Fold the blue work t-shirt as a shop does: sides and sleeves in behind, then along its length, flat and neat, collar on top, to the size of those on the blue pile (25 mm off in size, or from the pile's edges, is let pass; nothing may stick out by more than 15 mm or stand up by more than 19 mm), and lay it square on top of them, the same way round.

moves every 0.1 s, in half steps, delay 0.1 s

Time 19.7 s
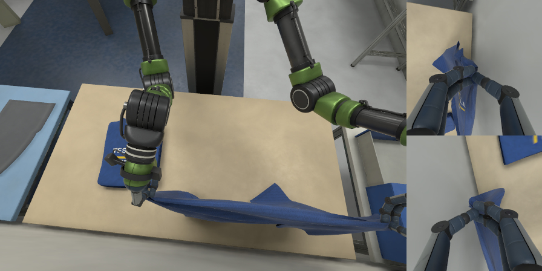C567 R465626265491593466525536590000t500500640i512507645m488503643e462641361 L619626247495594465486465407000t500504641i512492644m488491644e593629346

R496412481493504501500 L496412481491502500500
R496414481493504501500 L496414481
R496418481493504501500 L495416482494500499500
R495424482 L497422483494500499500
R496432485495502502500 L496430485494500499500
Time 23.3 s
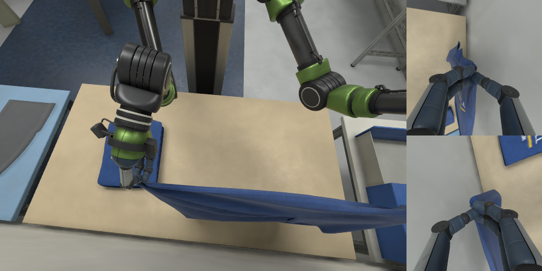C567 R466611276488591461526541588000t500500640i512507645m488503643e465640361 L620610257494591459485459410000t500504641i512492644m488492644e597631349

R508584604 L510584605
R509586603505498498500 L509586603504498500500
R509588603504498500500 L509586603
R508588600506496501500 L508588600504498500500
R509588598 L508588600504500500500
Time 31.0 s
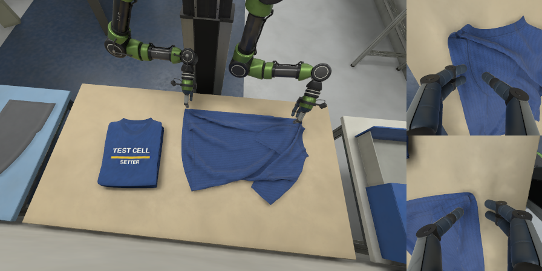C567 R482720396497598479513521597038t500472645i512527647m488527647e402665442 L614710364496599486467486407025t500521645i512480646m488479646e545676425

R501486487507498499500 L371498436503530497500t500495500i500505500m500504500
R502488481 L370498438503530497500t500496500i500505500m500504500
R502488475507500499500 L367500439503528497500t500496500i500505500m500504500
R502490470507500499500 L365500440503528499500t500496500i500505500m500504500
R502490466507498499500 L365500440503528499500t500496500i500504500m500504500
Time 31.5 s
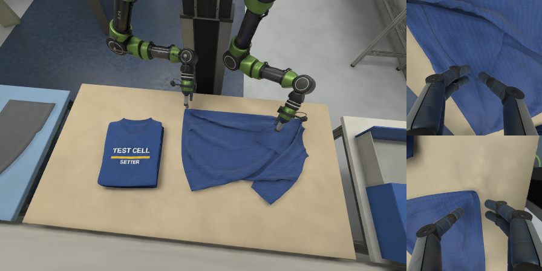C567 R482718393498599484512516598038t500472645i512527647m488527647e405666449 L588710351496600491449491415012t500515645i512487647m488485646e543675434

R503492464505498498500 L362502441503530499500t500497500m500504500
R504492462505498498500 L361502443503530499500t500498499i500502499m500501499
R504492462504498500500 L359502442503530499500t500491496i500507497m500506497
R503494464506498501500 L359502442503528499500t500498500i500502500m500501500
R504496467506498501500 L359502442503528497500t500494498i500505499m500505499
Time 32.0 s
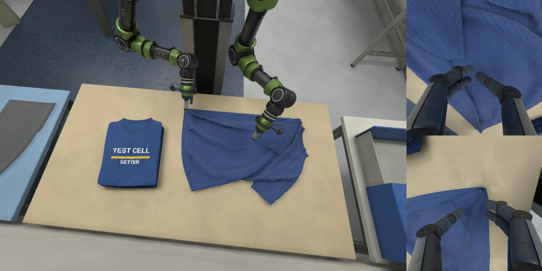C567 R482716386499599488511512599038t500472645i512527647m488527647e412668454 L561710340497600495433494426000t500508643i512493645m488490645e552675436

R505498469507500499500 L359502444503528497500t500491496i500508497m500508498
R505500474505498498500 L359502444503530499500t500504502i500497501m500499501
R504502476505498498500 L358502446503530499500m500497502
R504506476504496500500 L360502445503530499500
R505510478504498500500 L360502445503528499500i500497501
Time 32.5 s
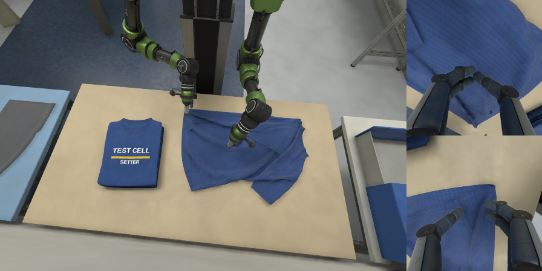C567 R483716380499600493510507599038t500472645i512527647m488527647e419670456 L534711329499600498419498441001t500510645i512492646m488491646e556677422

R508512477504498500500 L362502445503528499500
R507516479504496500500 L366508447503526499500
R507520479504496500500 L369518451502524501500
R508522482504496500500 L376530454500522500500
R506522485504498500500 L385540458499520502500
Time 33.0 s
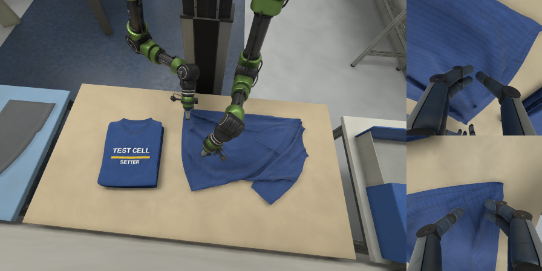C567 R485719376500600496508504600038t500472645i512527647m488527647e424672454 L507713319500600500410500456004t500511646i512490647m488491646e550675404

R506520487 L398546464499518502500
R507518490503498499500 L409548468499516502500
R507516490503498499500 L422544474499514502500
R506516492 L434538477499512502500
R505514493503498499500 L447532481
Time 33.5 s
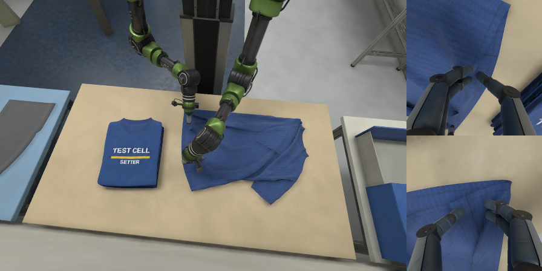C567 R486723373500600499506501600038t500472645i512527647m488527647e427672453 L488722312500600500406500467004t500511646i512490647m488491646e543672394

R504510495 L458526486499506502500
R503506497 L469518491
R503504499 L478510495500504500500
hold
L496502500
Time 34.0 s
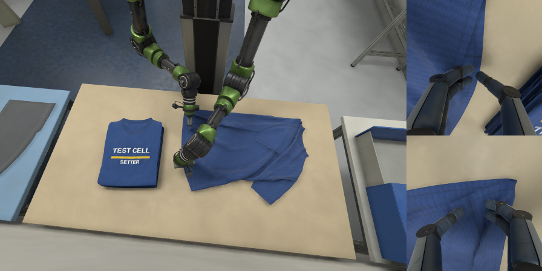C567 R486725372500600500506500600038t500472645i512527647m488527647e428673453 L480726309500600500404500471004t500511646i512490647m488491646e539670390

hold
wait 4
L504498502
hold
hold
hold
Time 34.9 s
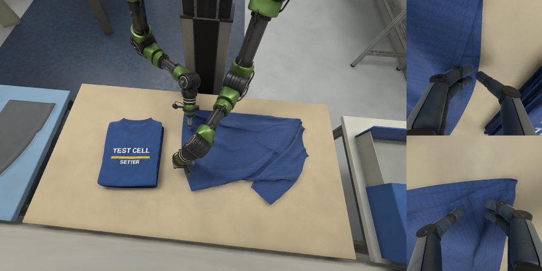C567 R486725372500600500506500600038t500472645i512527647m488527647e428673453 L480726309500600500404500471004t500511646i512490647m488491646e539670389

hold
R500502500500498500500 L499500502
R501506498500496500500 L499504502
R502514496501492503500 L497512501
R502520495499486502500 L497518501
R502524495499484502500 L497522501497500501500
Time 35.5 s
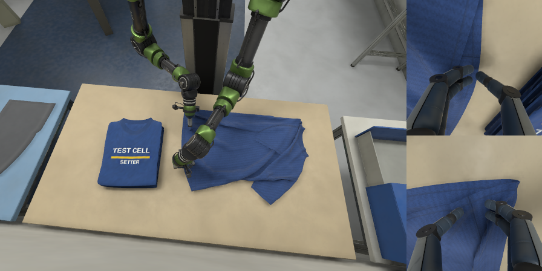C567 R486727371500600500502500600038t500472645i512527647m488527647e429673452 L480728309500600501404500471004t500511646i512490647m488491646e539670389

R502524495500482500500 L497522501
R502522495500484500500 L497522501
R502520495500486500500 L497518501
R503514497500490500500 L498512499
R503510499 L500508500
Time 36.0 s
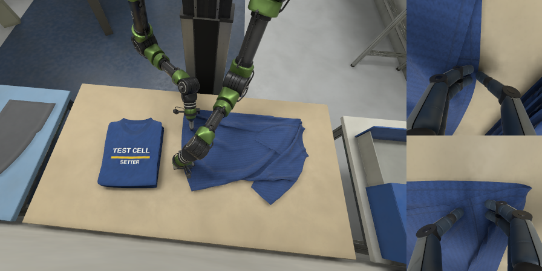C567 R487731370500600500491500600038t500472645i512527647m488527647e429673453 L479732309499600499404499471004t500511646i512490646m488491646e539670389

hold
hold
R500502500 Lm500499501
hold
Rt500505500i500495500m500495500 Lm500498501
Li500499501
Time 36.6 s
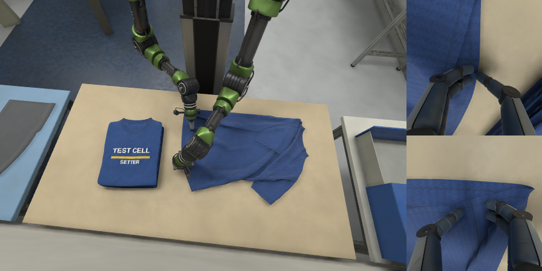C567 R487732370500600500490500600036t500473645i512526647m488527647e430673453 L479732309499600499404499471003t500511646i512491646m488491646e539670389

Rt500505500
Rt500505499i500497499m500497499
Rt500514495i500489497m500489497 Li500498501
Rt500522491i500483495m500483495
Rt500522490i500482494m500482494 Lm500498501
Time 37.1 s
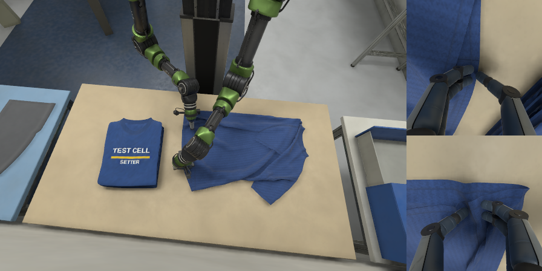C567 R487732370500600500490500600008t500489641i512514644m488514644e430673453 L479732309499600499404499471003t500511646i512491646m488491646e539670389

Rt500516493i500486495m500485495 Lt500499500m500497501
Rt500511496i500489496m500489496
Ri500489496m500489496 Lt500500499i500498501
R501498503t500511495i500488496m500488496 Lt500501500
R500494504t500512494i500487495m500487495 Lt500501500m500497502
R499488508
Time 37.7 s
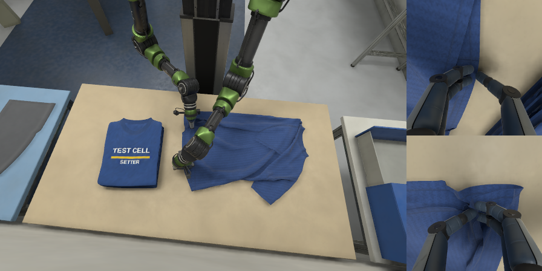C567 R487732370500600500490500600000t500495640i512508644m488508644e430673453 L479732309499600499404499471004t500511645i512490646m488490646e539670389

R497478512500502500500t500513493i500487494m500487494
R495470515500504500500i500487494 Li500498501
R495462517
R496458520500506500500
R495456522500506500500
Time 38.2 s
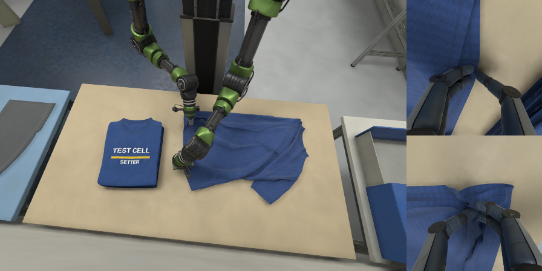C567 R486726372500600500492500600000t500496640i512508644m488508644e427672454 L479732309499600499404499471004t500511645i512490646m488490646e539670389

R495460522 Li500497501
R495468517502504501500
R497478512
Rm500487494
hold
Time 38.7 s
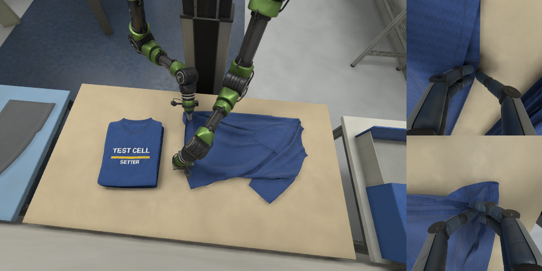C567 R485720375500600500495500600000t500496640i512508644m488508644e426672455 L479732309499600499404499471004t500511645i512490646m488490647e539670389

Rt500514493i500487494
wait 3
Rm500486494
Rt500510496i500489496m500489496
Rt500505499i500494498m500494498
Rt500503500i500496499m500496499 Li500498501
R500498504t500501501i500497499m500497499 L503506503
R499498508t500500501i500498499m500498499
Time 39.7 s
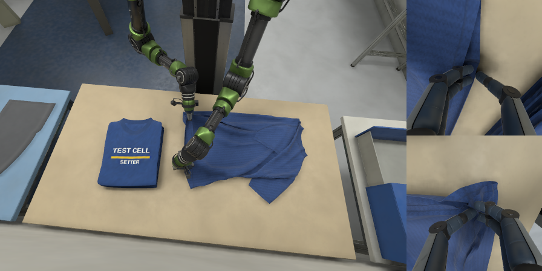C567 R485720375500600501495499600000t500495642i512508645m488508645e426672455 L479732309499600499404499471004t500511645i512490646m488490647e539670389

R499498513498502499500t500499501i500498499 Li500498502m500496502
R499498517t500499501i500499500m500499500
R499498522498504499500t500499501
R498496525t500499501 Li500498501
R498496525500504500500 Lm500497501
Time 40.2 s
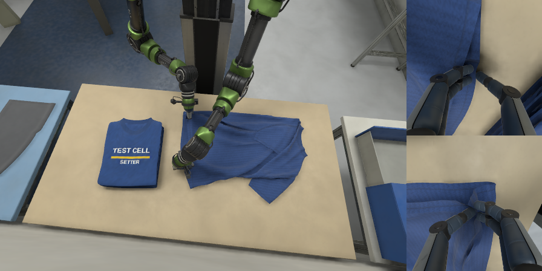C567 R485720378500600500497500600000t500493643i512508645m488508645e423671456 L479732309499600499404499471004t500511645i512490647m488490647e539670389

R498496525
R498498525
R498498525500502500500
R498498523500504500500
R498498523
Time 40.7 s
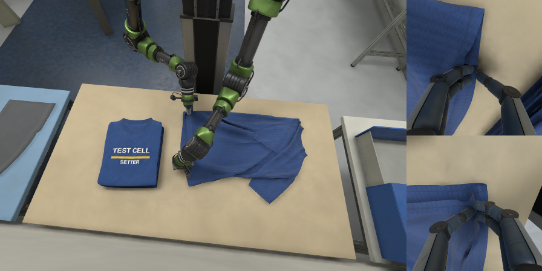C567 R484720383500600500498500600000t500493644i512508645m488508645e419669457 L479732309499600499404499471004t500511645i512490647m488490647e539670389

R498498523500504500500
R498498523
R499498517
R499498513 Li500498500
hold
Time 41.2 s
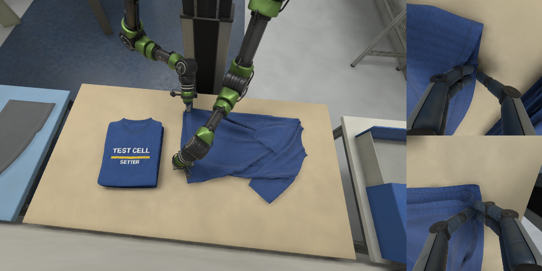C567 R484719387500600500500500600000t500492644i512508645m488508645e415668457 L479732309499600499404499471004t500511645i512490647m488490647e539670389

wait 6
Li500499501
Rt500502500i500499500m500499500
R500498504t500505498i500496499m500496499 L501506503501502498500
R501498507500502500500t500507497i500494498m500494498 L499506502
R501496513502502501500t500507497 L497506501500504500500
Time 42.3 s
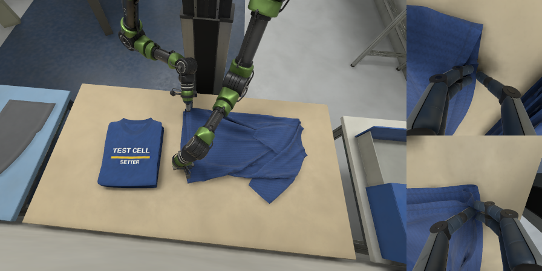C567 R483719388500600500501500600000t500493644i512507645m488507646e415668457 L479732309500600500404500472004t500511645i512490647m488490646e538670389

R498496519 L494506499500506500500
R498494525504502500500m500494498 L490506498500510500500i500499501
R497494531506504501500 L488506497500512500500
R497494536507504499500t500507497i500494498 L485506495500514500500m500499501
R497494540509504500500 L482506496500514500500
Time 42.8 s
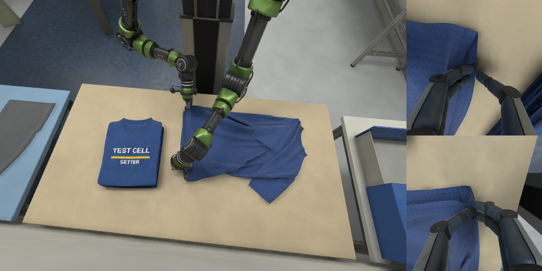C567 R483718392500600503503497600000t500494644i512507645m488507646e412667456 L477732308500600499403500477005t500511645i512489647m488488647e537669386

R497496542509506500500 L480506496500514500500
R497498542509506500500 L480506496500514500500m500500501
R497500542508506501500 L480506496500514500500
R497500540508504501500 L480506496500514500500m500500501
R499502541509504500500 L480506496502516501500i500501500m500500501
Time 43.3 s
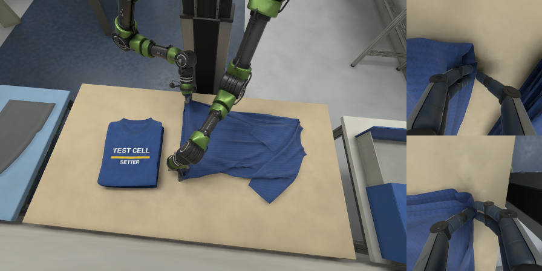C567 R482718400500600508506492599000t500493644i512507645m488507646e407666454 L473732306500600499401500486005t500511645i512489647m488489647e534666383

R499506541509504500500 L481506494502516501500
R499510541507504499500 L481506494500516500500
R500514539507504499500 L481506494500514500500
R499516537507504499500 L482504496500514500500
R500516535506504501500 L484504497500512500500m500499500
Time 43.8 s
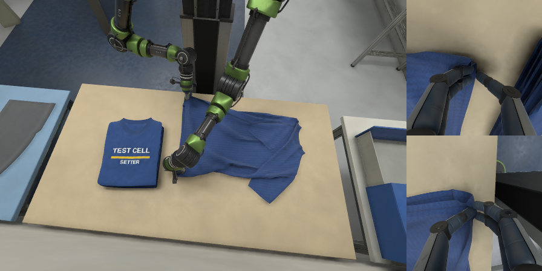C567 R482720408501599513509487599000t500493644i512506645m488507646e403664450 L469732305500600500400500496004t500511645i512490647m488490647e531663378

R500514530506504501500 L486504496500512500500
R501514527 L488506497500510500500
R501512522504502500500 L490504498500508500500
R501510518504502500500 L492504499500506500500
R501508513
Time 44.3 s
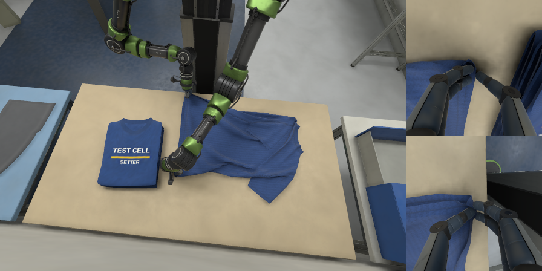C567 R482722413502599516511484598000t500493644i512506645m488507646e401664447 L466732303501600500400501503004t500511645i512490647m488490647e528661375

L497504501502504501500i500499500
hold
L499504502
R501500503 Lm500500501
hold
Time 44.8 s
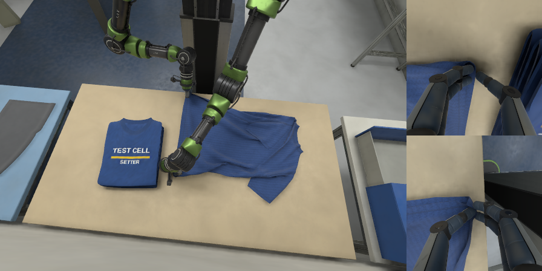C567 R482723414502598517511483598000t500493644i512506645m488507646e401664447 L465732303501600500400501504004t500511645i512490646m488490647e528660374

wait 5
R504500502
hold
hold
Li500500501m500499500
hold
hold
hold
L500500504
L500496504
L500486504
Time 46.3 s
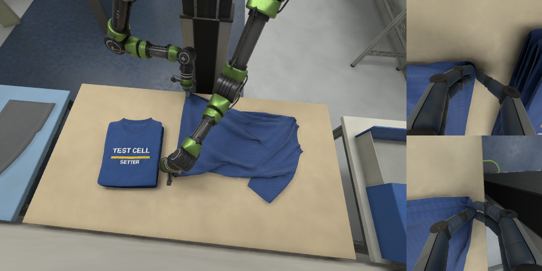C567 R482723414502598517511483598000t500493644i512506645m488507646e401664447 L465732303501600500400501504004t500511645i512490647m488490647e528661374

L499474506t500504500i500495500m500495500
L499460506t500513500i500486500m500487500
L500452509t500520500i500479499m500480500
L505450509500496500500t500525500i500476500m500475500
L512452512500490500500t500527500i500473500m500473500
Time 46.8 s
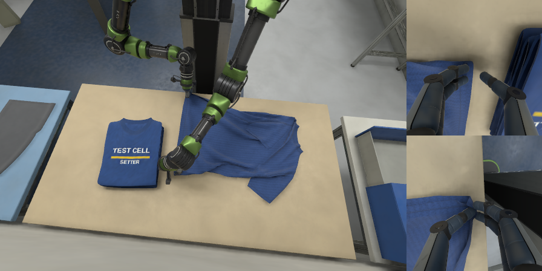C567 R482723414502598517511483598000t500493644i512506645m488507646e401664446 L465726304500600500400500505034t500526646i512475647m488475647e529662376

L533452515500484500500t500527500i500472500m500472500
L556452516497478501500t500524500i500475500m500475500
L583454519497474501500i500484499
L607460521499472502500m500492499
L622470521500470500500
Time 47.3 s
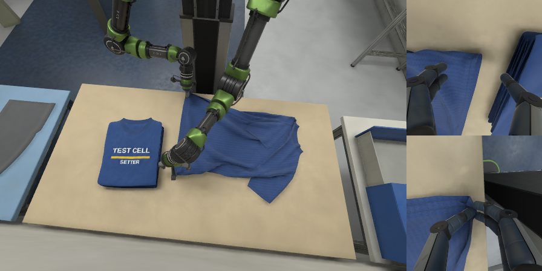C567 R482723414502598517511483598000t500493644i512506645m488507646e401664446 L474717307500600499400500492104t500561646i512440647m488440647e536668384

L628482522500468500500
L630492523501468498500
L630496523501468498500
L632498523501470498500
L634500522500470500500
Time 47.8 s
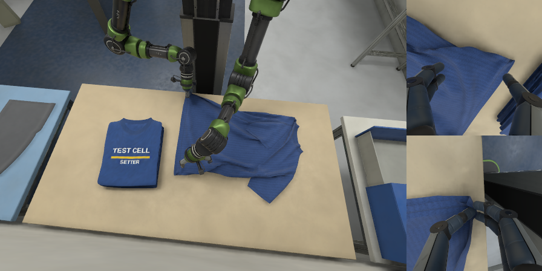C567 R482723414502598517511483598000t500493644i512506645m488507646e401664447 L499714310500600499404500471106t500562646i512439647m488438647e548674396

L635500521500470500500
L637500521500468500500
L637500521501468498500
L638502520501470498500
L638502520501470498500
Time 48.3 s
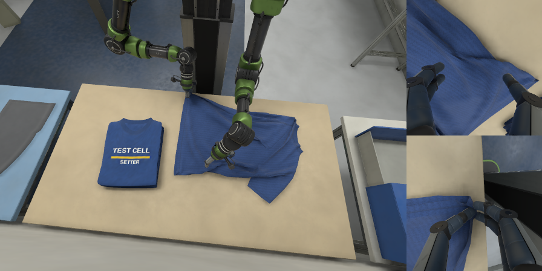C567 R482723414502598517511483598000t500493644i512506645m488507646e401664447 L526714314499600500413499451106t500562646i512439647m488438647e554676407

L641502519499470497500
L641502519499470497500
L641502519499468497500
L639502518500468500500
L637504517500468500500
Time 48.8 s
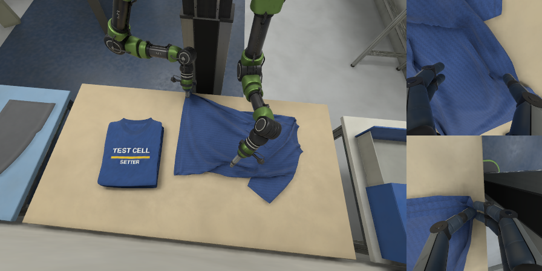C567 R482723414502598517511483598000t500493644i512506645m488507646e401664447 L553715317500600499424499434106t500562646i512439647m488438647e557676413

L636504514501470498500
L636504514501470498500
L635504512501470498500
L630504512501470498500
L623504509501472498500
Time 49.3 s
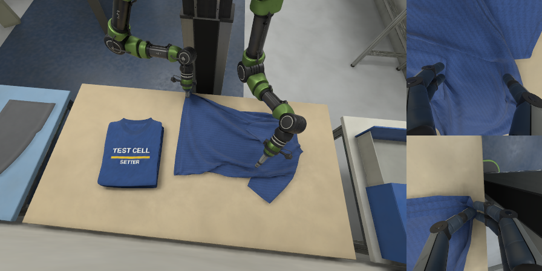C567 R482723414502598517511483598000t500493644i512506645m488507646e401664447 L580716319499600500440499420106t500562646i512439647m488438647e559676411

L615506507499474497500
L602514506499476497500
L592522506499478497500
L579530504500482500500
L570536505500484500500
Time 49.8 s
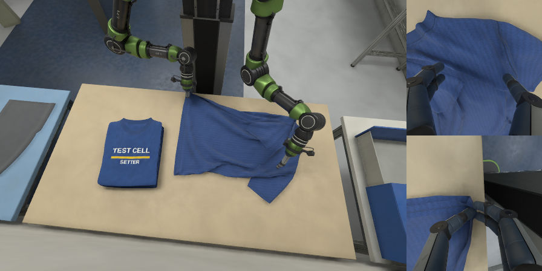C567 R483723414502598517511483598000t500493644i512506645m488507646e401664447 L601718320500600500454500411106t500562646i512439647m488438647e564676407

L560538503500488500500
L551536503501490498500
L542530503501492498500
L532522501499492497500
L523516502
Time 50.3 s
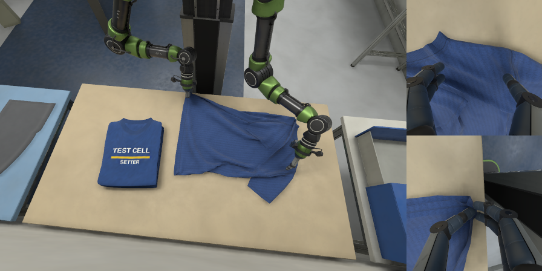C567 R483723414502598517511483598000t500493644i512506645m488507646e401664447 L612725320500600500461500408106t500562646i512439647m488438647e567675405

L514510502498496499500
hold
L504502502
hold
hold
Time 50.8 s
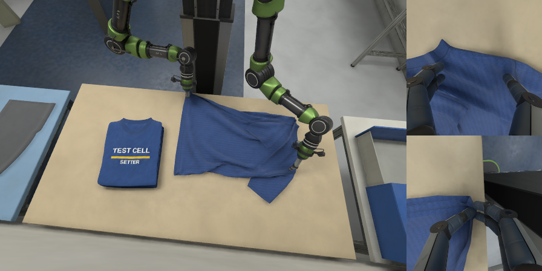C567 R483723414502598517511483598000t500493644i512506645m488507646e401664447 L615727320500600499464500407106t500562646i512439647m488438647e568675404

hold
L499502502
L499506502
L497512501502500501500
L497516501
L497520501
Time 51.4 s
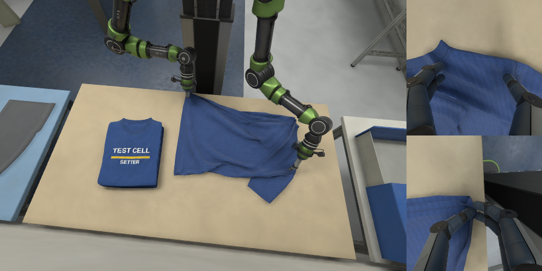C567 R483723414502598517511483598000t500493644i512506645m488507646e401664447 L615729320500600500464500407106t500562646i512439647m488438647e568675404

L499520502
L499514502
L499510502
L500504500
L501502498
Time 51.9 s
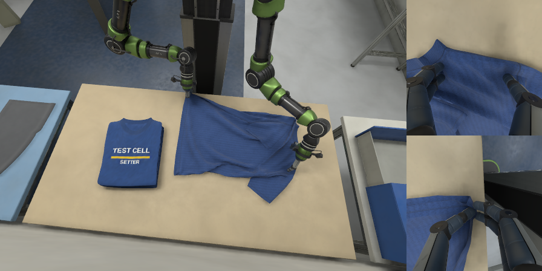C567 R483723414502598517511483598000t500493644i512506645m488507646e401664447 L615732320500600500464500407107t500562646i512438646m488438646e568675404

L505502493
L509502489
L514502484
L516502479t500503499i500498500m500498500
L518502475t500504499i500497500
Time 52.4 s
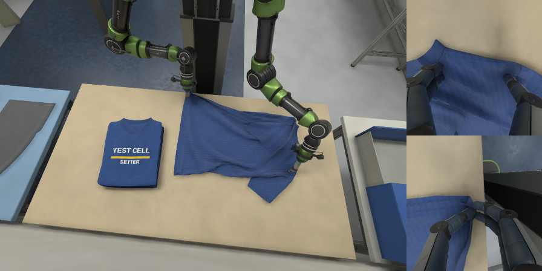C567 R482723414502598517511483598000t500493644i512506645m488507646e401664447 L616732317500600500464500407108t500563646i512437646m488437646e570674401

L520502474m500498500
L521502472
L521500472i500500501m500500501
L521500472
L520502474t500504501i500498501m500498501
